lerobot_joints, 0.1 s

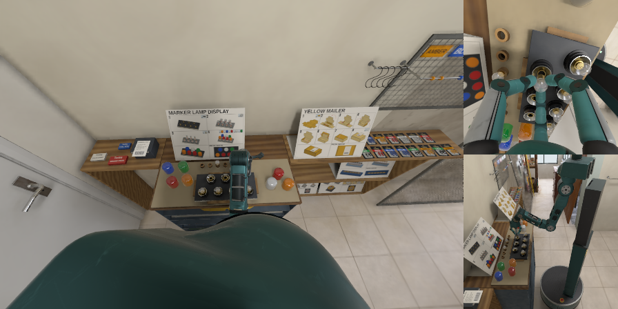R joints -24 10 112 -9 -83 -168, 452 151 100, 0 0 -100, -98 -19 0, 18, tips 0 -17 151, 15 9 152, -15 9 151. Torso joints 797. Base. Head 25 55. Camera 95 31 801, 51 25 -82, 43 -90 0
{"j1.pos": -24.3, "j2.pos": 9.6, "j3.pos": 112.5, "j4.pos": -8.7, "j5.pos": -82.7, "j6.pos": -168.5, "grip.pos": 12, "thumb_x.pos": 0.0, "thumb_y.pos": -17.5, "thumb_z.pos": 151.1, "index_x.pos": 15.2, "index_y.pos": 8.8, "index_z.pos": 151.7, "middle_x.pos": -15.0, "middle_y.pos": 8.6, "middle_z.pos": 151.4, "t1.pos": 797.4, "forward.pos": 0.0, "left.pos": 0.0, "turn_left.pos": 0.0, "pan.pos": 25.5, "tilt.pos": 55.3}

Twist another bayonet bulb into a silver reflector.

{"j1.pos": -24.3, "j2.pos": 8.9, "j3.pos": 112.2, "j4.pos": -7.7, "j5.pos": -81.6, "j6.pos": -169.8, "grip.pos": 2, "thumb_x.pos": 0.0, "thumb_y.pos": 0.3, "thumb_z.pos": 141.3, "index_x.pos": -8.5, "index_y.pos": -4.5, "index_z.pos": 136.0, "middle_x.pos": 8.3, "middle_y.pos": -4.4, "middle_z.pos": 136.2, "t1.pos": 797.4, "forward.pos": 0.0, "left.pos": 0.0, "turn_left.pos": 0.0, "pan.pos": 25.4, "tilt.pos": 55.3}
